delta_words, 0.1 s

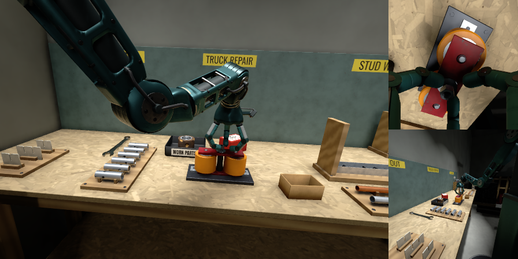R 113 234 583, 0 100 0, -17 0 -99, 31, tips 0 -23 136, 20 12 136, -22 13 137. Base. Camera 335, 1 28 96, 100 -4 0

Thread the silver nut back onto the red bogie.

R left 3 away 17 ccw 1 close 1t500500500i500500500m502499500 B500500500
